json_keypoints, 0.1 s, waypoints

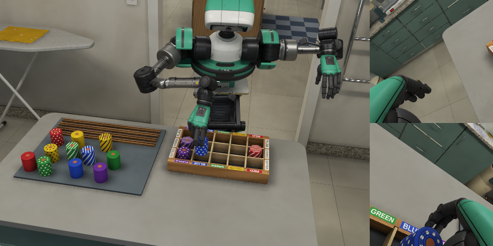R 605 -125 140, 0 0 -100, 94 -33 0, 46, tips 15 15 124, 24 76 125, 6 76 125, -10 43 56, -22 42 51. L 443 363 292, 0 0 -100, -100 0 0, 96, tips 15 12 123, 21 -106 124, 4 -106 125, -13 -107 122, -28 -104 102. Base. Camera 1873 -212 1057, -83 1 -55, 0 100 2
{"right": {"points": [605.3, -125.0, 260.0, 573.9, -114.6, 140.1, 635.8, -136.2, 139.9], "thumb": [15.2, 15.5, 124.1], "index": [24.3, 75.8, 125.1], "middle": [6.0, 76.2, 125.2], "ring": [-9.7, 43.0, 55.7], "little": [-21.9, 41.9, 50.5]}, "left": {"points": [442.9, 363.5, 412.2, 384.7, 363.5, 292.3, 500.7, 363.5, 292.1], "thumb": [15.1, 12.0, 123.1], "index": [21.1, -105.7, 124.2], "middle": [4.0, -106.2, 125.3], "ring": [-12.5, -106.9, 121.6], "little": [-28.1, -104.4, 102.2]}, "base": [0.0, 0.0, 0.000]}

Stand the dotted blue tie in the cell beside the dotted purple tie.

{"right": {"points": [604.7, -124.0, 251.8, 580.4, -115.6, 131.8, 628.8, -132.1, 131.7], "thumb": [16.2, 29.4, 122.1], "index": [22.6, 68.6, 124.1], "middle": [5.9, 70.8, 123.2], "ring": [-9.9, 42.3, 56.0], "little": [-21.3, 41.1, 50.9]}, "left": {"points": [442.7, 362.7, 412.7, 384.6, 362.7, 292.7, 500.6, 362.7, 292.6]}, "base": [-0.2, 0.2, 0.000]}
